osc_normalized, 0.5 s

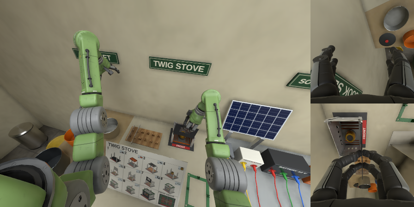R 566 -105 225, -1 24 -97, -100 5 2, 0, tips 18 -6 145, 18 6 145, -18 5 146, -18 -6 145. L 662 411 465, 44 16 -88, -81 48 -32, 126, tips 18 74 147, 18 -74 147, -18 -74 147, -18 74 147. Base. Camera 118 16 809, 73 13 -67, 18 -98 0

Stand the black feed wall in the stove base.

[-0.004, -0.008, -0.052, -0.014, 0.000, 0.001, 1.00, 0.000, 0.000, 0.000, 0.000, 0.000, 0.000, 0.000, 0.000, 0.000, 0.000, 0.000, 0.000, 0.000, 0.000, 0.000, 0.000, 0.000, 0.000, -1.00, 0.000, 0.000, 0.000, 0.000, 0.000, 0.000, 0.000, 0.000, 0.000, 0.000, 0.000, 0.000, 0.000, 0.000, 0.000]
